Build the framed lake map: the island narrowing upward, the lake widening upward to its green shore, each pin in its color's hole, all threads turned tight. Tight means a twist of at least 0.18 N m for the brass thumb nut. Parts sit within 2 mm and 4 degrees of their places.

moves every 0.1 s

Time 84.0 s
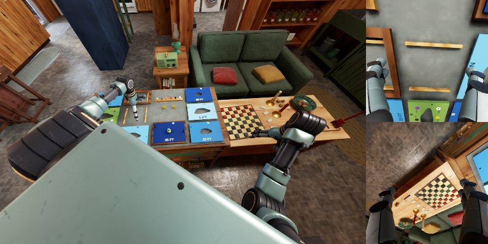C559 R603646307508599513415500552126t500425646i512574647m488574647e560621237 L417673379500600500508500400126t500586639i512415640m488415640e398597303 E532558

hold
hold
L501499499
hold
B503498496
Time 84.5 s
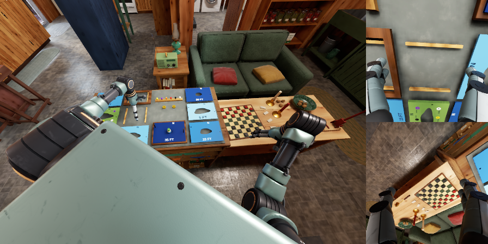C558 R603646307508599513415500552126t500425646i512574647m488574647e560621238 L417674379500600500508500400126t500586639i512415640m488415640e398598303 E532558

B512494485
B524486469
B536478453
B546472441
B552468434
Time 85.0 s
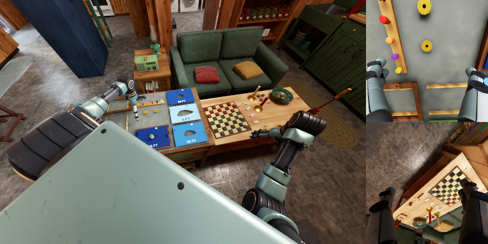C558 R604646307508599513415500553126t500425646i512574647m488574647e558621237 L418674379500600500508500400126t500586639i512415640m488415640e394598299 E532558

B555466428
B554466428
B550469433
B544472442
B533479455
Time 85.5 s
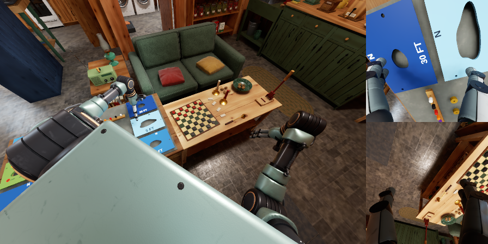C559 R603646306508599513415500552126t500425646i512574647m488574647e557621236 L416673378500600500508500400126t500586639i512415640m488415640e393597300 E532558

B522487471
B510495487
hold
hold
hold
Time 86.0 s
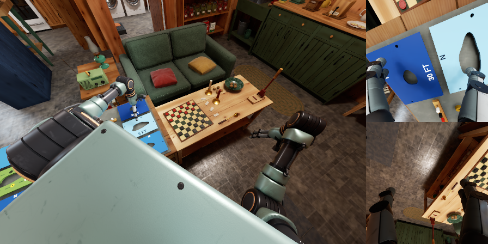C558 R603645307508599514415500552126t500425646i512574647m488574647e561621238 L417674379500600500508500400126t500586639i512415640m488415640e399597304 E532558

hold
hold
hold
hold
hold
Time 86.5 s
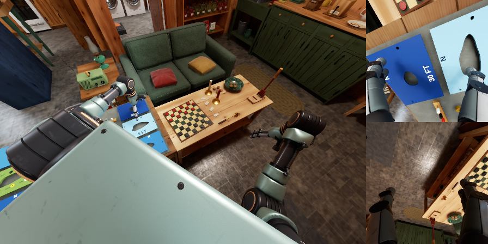C559 R603646307508599513415500552126t500425646i512574647m488574647e560621237 L417674379500600500508500400126t500586639i512415640m488415640e398598303 E532558

hold
hold
L492500505
L482501511500498500500
L473503516500488500500
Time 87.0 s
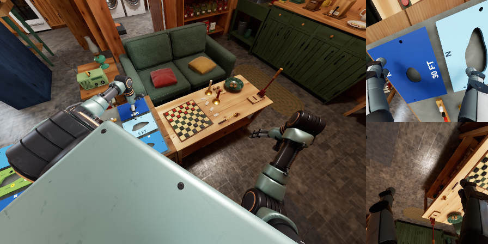C558 R603646307508599513415500552126t500425646i512574647m488574647e560621238 L412674382500600500510500401126t500586639i512415640m488415640e399597305 E532558

L469504518500478500500
L471504516500472500500
L478503512500473501500
L487505507501482501500
L495507503
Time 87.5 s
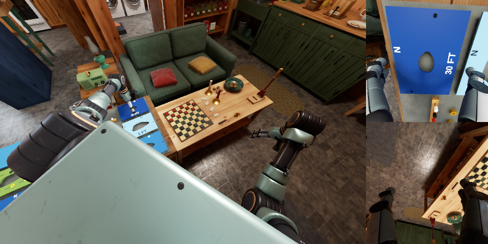C559 R603646307508599513415500552126t500425646i512574647m488574647e560621237 L401678389500600500547500412126t500586639i512415640m488415640e406597312 E532558

L498505500
L500501499
hold
L501499498500500500500
hold
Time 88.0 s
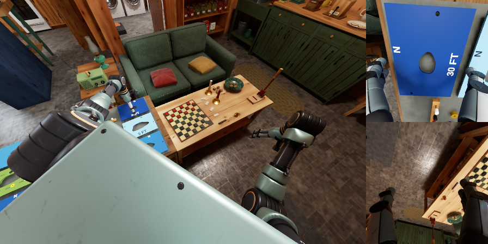C559 R603646307508599513415500552126t500425646i512574647m488574647e560621237 L401679389500600500548500412126t500586639i512415640m488415640e407597313 E532558

hold
hold
hold
hold
L500497498
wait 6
L500502499501500500500
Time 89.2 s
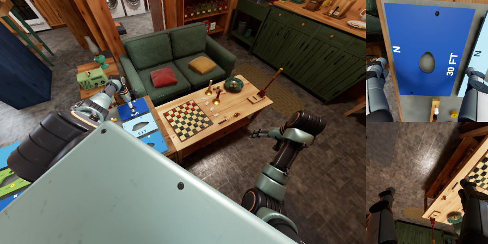C559 R603646307508599513415500552126t500425646i512574647m488574647e560621237 L401678389500600500547500412126t500586639i512415640m488415640e407597313 E532558

L500505499501500501500
L500508498501500501500
L501509499
L500509499
L501508499
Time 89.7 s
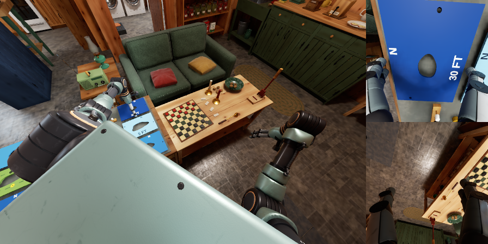C559 R603646307508599513415500552126t500425646i512574647m488574647e560621237 L401683389499600501547501412126t500586639i512415640m488415640e409599313 E532558

L500506498
L500503498
hold
hold
hold
Lt500495503i500506503m500503502
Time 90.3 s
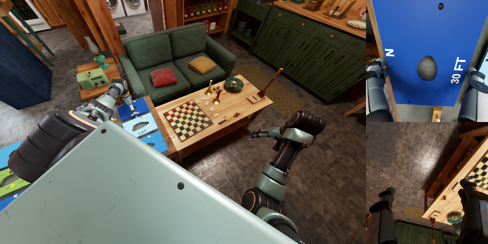C559 R603646307508599513415500552126t500425646i512574647m488574647e560621237 L400685389499600501547501412126t500586639i512415640m488415640e411599314 E532558

hold
Li500505503m500503502
Lt500502499i500499499m500503502
Lt500498501i500501501m500501500
Lt500494503i500504502m500502501
Lt500490505i500507503m500504502
hold
Li500507503m500506503
L500498499t500492504
L500497499
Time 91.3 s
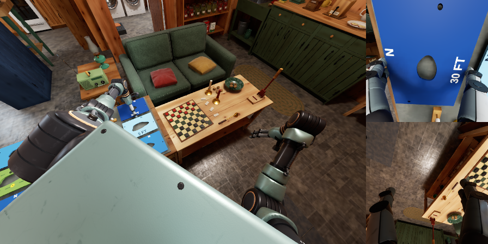C558 R603646307508599513415500552126t500425646i512574647m488574647e560621238 L400685389499600501547501412126t500583641i512418642m488418641e411599314 E532558

L500496499i500507504
L501494499
L501491499
L504486495
L511482489
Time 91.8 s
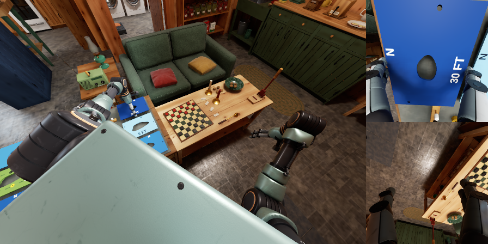C559 R603646307508599513415500552126t500425646i512574647m488574647e560621237 L401681388499600501547501412126t500583641i512418642m488418641e408599312 E532558

L521478481
L530475474
L536474470
L539473467
L536475470
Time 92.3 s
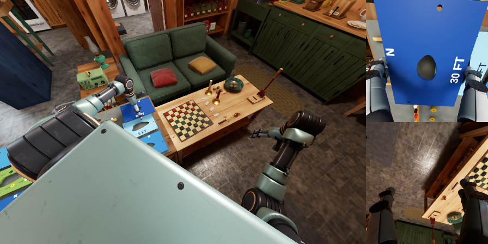C558 R603646307508599513415500552126t500425646i512574647m488574647e560621238 L418669375498600501547502412126t500583641i512418642m488418641e394594302 E532558

L529479476
L519486484
L508493492
hold
hold
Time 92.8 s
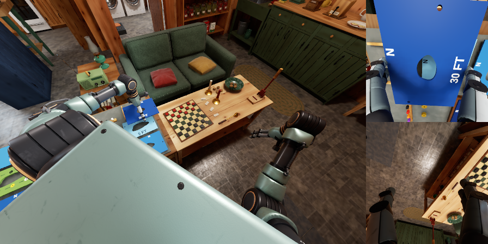C558 R603646307508599513415500552126t500425646i512574647m488574647e560621238 L424665370499600501547501412126t500583641i512418642m488418641e389589300 E532558

L500498499
hold
B500500502
B500499510
B500498522
B500497536
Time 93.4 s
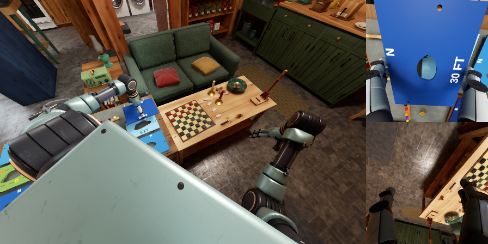C559 R603646307508599513415500552126t500425646i512574647m488574647e560621237 L424665370499600501547501412126t500583641i512418642m488418641e390589302 E532558

B500496547
B499496557
B499495566
B499494573
B500494578
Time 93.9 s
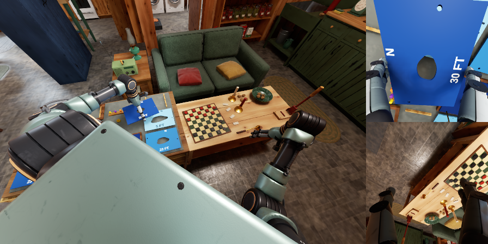C559 R603646307508599513415500552126t500425646i512574647m488574647e561621236 L424665370499600501547501412126t500583641i512418642m488418641e391588304 E532558

B500494583
B500494582
B499493582
B499494577
B500494572
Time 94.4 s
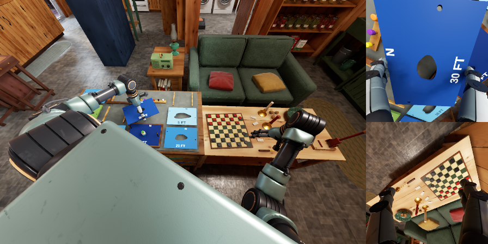C558 R603646307508599513415500552126t500425646i512574647m488574647e561621236 L424665370499600501547501412126t500583641i512418642m488418641e391588303 E532558

B500495565
B500495556
B499497544
B500498532
B500499520
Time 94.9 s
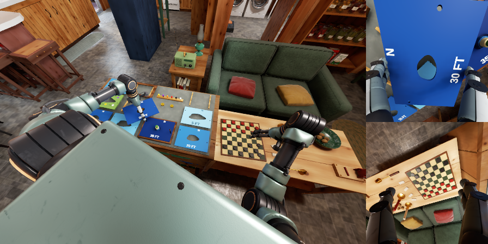C558 R603646307508599513415500552126t500425646i512574647m488574647e561621237 L424665370499600501547501412126t500583641i512418642m488418641e390588301 E532558

hold
hold
hold
hold
hold
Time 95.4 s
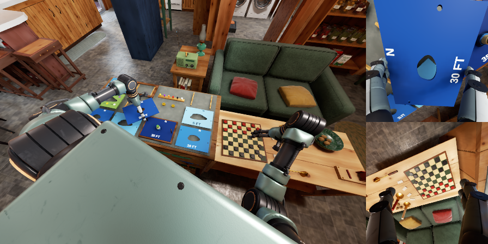C558 R603646307508599513415500552126t500425646i512574647m488574647e560621238 L424665370499600501547501412126t500583641i512418642m488418641e389589300 E532558

L508498492t500493503i500507503m500507503
L517498485500501500500
L527498476500507500500
L533498471500514500500
L538498467500523500500
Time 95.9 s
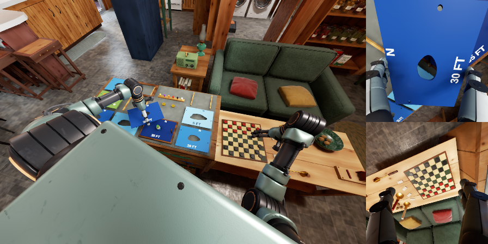C558 R603646307508599513415500552126t500425646i512574647m488574647e560621238 L436665361499600501535501406126t500583641i512418642m488418642e389591298 E532558

L538498467499530500500
L534499470499533500500
L530499474499533499500
L526498478499528499500
L521499482499520500500
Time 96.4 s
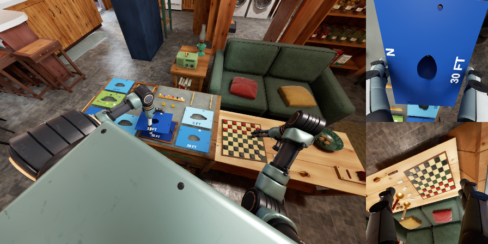C558 R603646307508599513415500552126t500425646i512574647m488574647e560621238 L452665348500600500483500401126t500583641i512418642m488418642e396604291 E532558

L513503488500510500500
L507506493500504500500
hold
hold
L500499499
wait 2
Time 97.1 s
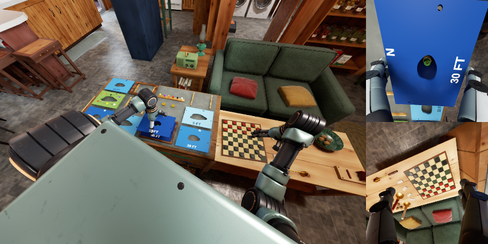C558 R603646307508599513415500552126t500425646i512574647m488574647e560621238 L454667346500600500477500403126t500583641i512418642m488418642e400609287 E532558

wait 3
L499499499
hold
Lt500492504i500505502m500506503
L500499499
hold
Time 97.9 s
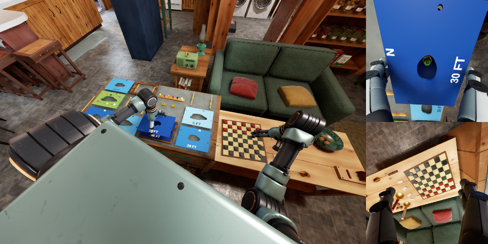C558 R603646307508599513415500552126t500425646i512574647m488574647e560621238 L454667346500600500477500403126t500583641i512418642m488418642e400609288 E532558

hold
hold
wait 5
L500500498
L501501498
L501501498
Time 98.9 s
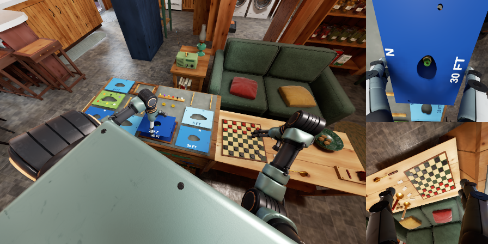C558 R603646307508599513415500552126t500425646i512574647m488574647e560621238 L454668346500600500477500403126t500583641i512418642m488418642e400609287 E532558

L500501498
L500502498
L500502499
L500502499
L500502499
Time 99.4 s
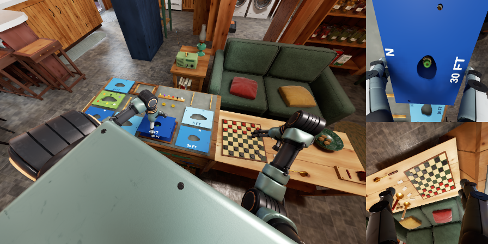C558 R603646307508599513415500552126t500425646i512574647m488574647e560621238 L454669346500600500477500403126t500583641i512418642m488418642e401610287 E532558

L500503498
L500502499
hold
L500499499i500507503
hold
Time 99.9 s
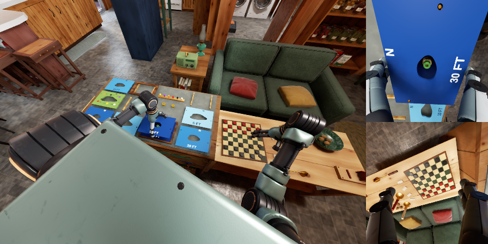C558 R603646307508599513415500552126t500425646i512574647m488574647e560621238 L454670346500600500477500403126t500583641i512418642m488418642e402611286 E532558

hold
L500507499
L500515499
L501520498
L501519498
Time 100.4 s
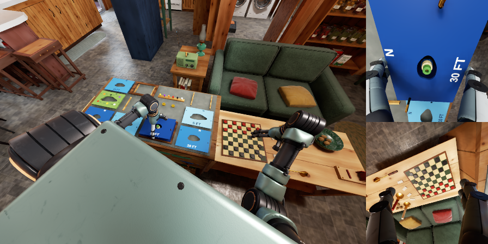C558 R603646307508599513415500552126t500425646i512574647m488574647e560621238 L454677345500600500477500403126t500583641i512418642m488418642e404614284 E532558

L500515499
L500512499t500494503i500505502m500504502
L500506499t500498501i500502501m500501501
Lt500501499i500499499m500499499
Lt500502499i500498499m500498499
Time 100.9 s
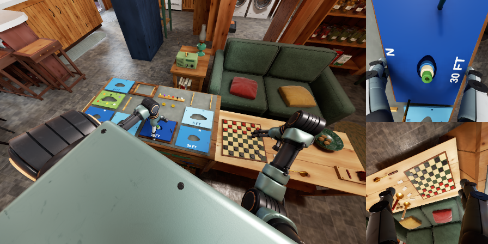C558 R603646307508599513415500552126t500425646i512574647m488574647e560621238 L454681346500600500477500403126t500584640i512417641m488417641e407616282 E532558

Lt500503498i500496498m500497498
Lt500505497i500495497m500495497
Lt500505496i500495496m500496497
Li500497497
hold
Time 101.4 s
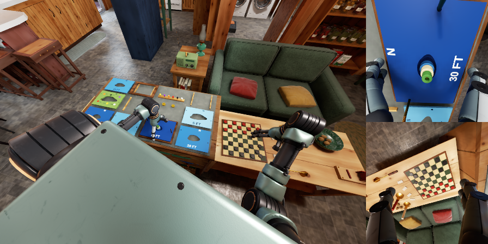C558 R603646307508599513415500552126t500425646i512574647m488574647e560621238 L454681346500600500477500403126t500589636i512412637m488412638e407616282 E532558

Lm500499499
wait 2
L500487499
L500474499t500497503i500503503m500503503
L498460500t500499501i500501501m500501501
L492457503t500495503i500504502m500505502
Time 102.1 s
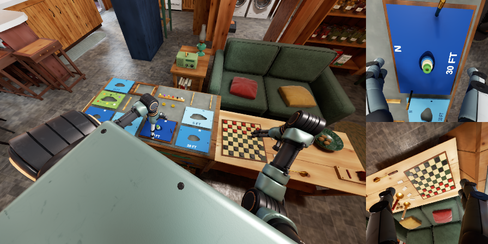C558 R603646307508599513415500552126t500425646i512574647m488574647e560621238 L454673346500600500477500403126t500588638i512413638m488413639e402612285 E532558

L477467512t500498501i500502501m500502501
L462485521
L453496526
L451499527
L452501526
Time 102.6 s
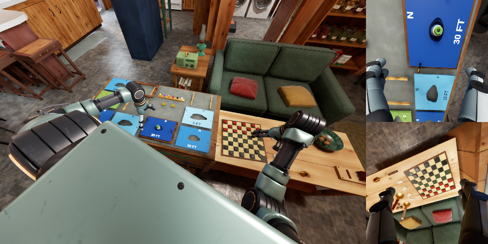C558 R603646307508599513415500552126t500425646i512574647m488574647e560621238 L436664356500600500477500403126t500586639i512415639m488415640e386587297 E532558

L452503526
L452507526
L454512525
L455517525
L458520523
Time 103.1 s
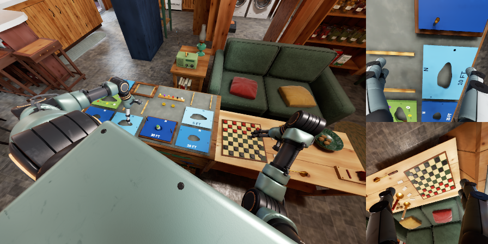C558 R603646307508599513415500552126t500425646i512574647m488574647e560621238 L412669370500600500477500403126t500586639i512415639m488415640e385582300 E532558

L467518517
L478513511
L488507505
hold
hold
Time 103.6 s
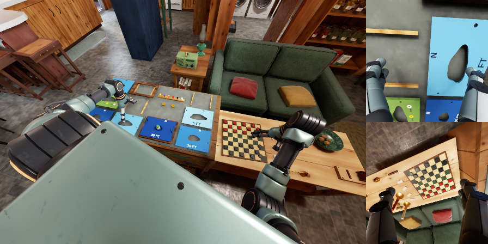C559 R603646307508599513415500552126t500425646i512574647m488574647e560621237 L401676375500600500477500403126t500586639i512415639m488415640e390590301 E532558

hold
hold
B500501501
B502507511
B505519528
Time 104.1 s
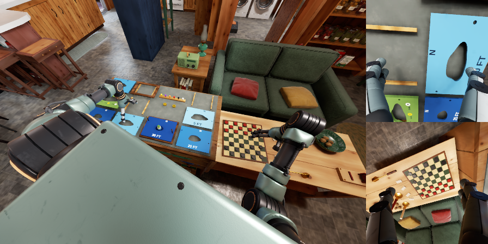C558 R603646308508599514415499552126t500425646i512574647m488574647e560621237 L401675376500600500477500403126t500586639i512415639m488415640e391590303 E532558

B508531546
B510539557
B510540559
B508535552
B506525537
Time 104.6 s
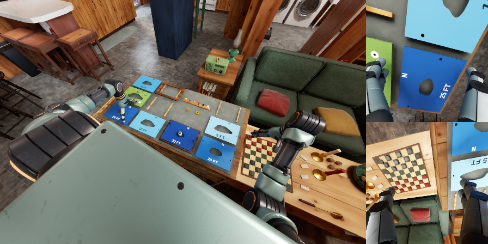C559 R604646306508599513415501552126t500425646i512574647m488574647e563621233 L402677374500600499477499403126t500586639i512415639m488415640e394590299 E532558

B503511518
hold
hold
hold
hold
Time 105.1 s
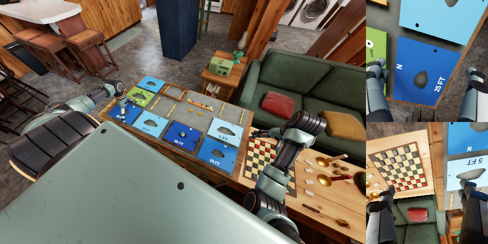C558 R603646307508599513415500552126t500425646i512574647m488574647e560621238 L401675376500600500477500403126t500586639i512415639m488415640e389590302 E532558

hold
hold
hold
hold
hold
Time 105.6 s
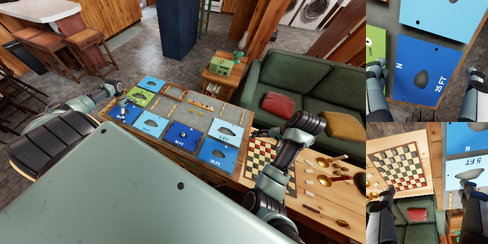C558 R603646307508599513415500552126t500425646i512574647m488574647e560621238 L401676376500600500477500403126t500586639i512415639m488415640e390590301 E532558

hold
L488500505500504500500
L476500510500508500500
L470499513500510500500
L473500511500510500500
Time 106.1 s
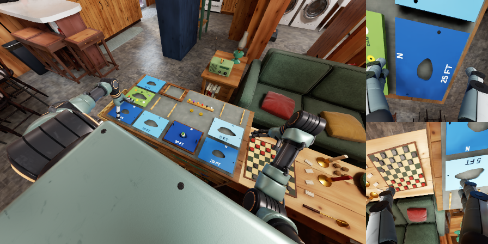C559 R603646307508599513415500552126t500425646i512574647m488574647e561621238 L392676380500600500467500406126t500586639i512415639m488415640e393591304 E532558

L481504507501510500500
L491508503501510500500
L497505500
L500501499500503501500
hold
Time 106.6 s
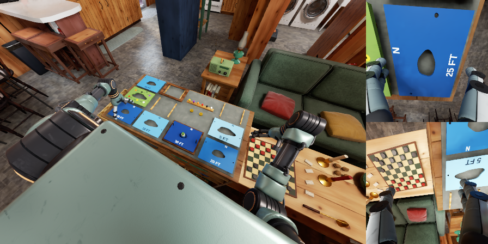C559 R603646307508599513415500552126t500425646i512574647m488574647e561621238 L388679381500600500456500410126t500586639i512415639m488415640e397593307 E532558

hold
hold
L499502499501500499500
L497505500
L498508500
L499508500501500500500
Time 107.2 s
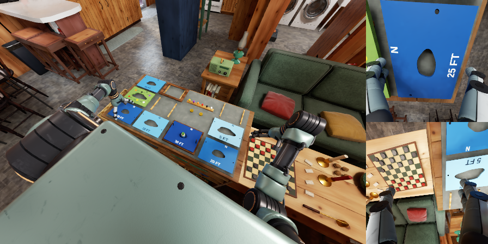C558 R603646307508599513415500552126t500425646i512574647m488574647e561621238 L387681382501600501456501410126t500586639i512415639m488415640e399594308 E532558

L501509498
L501507498
L500506498
L500503499
hold
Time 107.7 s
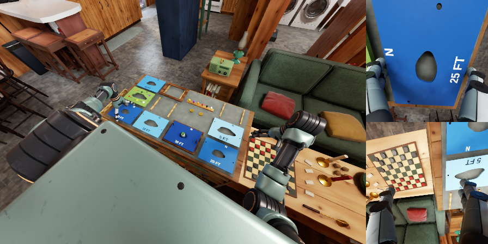C558 R603646307508599513415500552126t500425646i512574647m488574647e560621238 L388685382501600501456501410126t500586639i512415639m488415640e401596309 E532558

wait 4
L500498498
hold
hold
hold
Lt500496503i500504503m500505503
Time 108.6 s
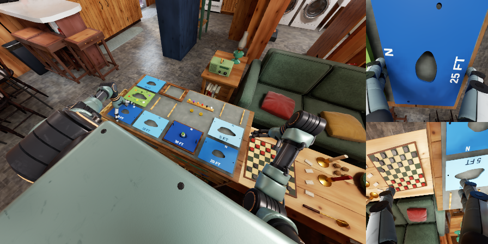C558 R603646307508599513415500552126t500425646i512574647m488574647e560621238 L387685382501600501456501410126t500586639i512415639m488415640e401596308 E532558

hold
Lt500496503i500504503
Lt500499500m500498499
Lt500496502m500502501
Lt500493503i500505502m500505502
Lt500490505i500508503m500508504
Lm500507503
Lm500507503
L501498499
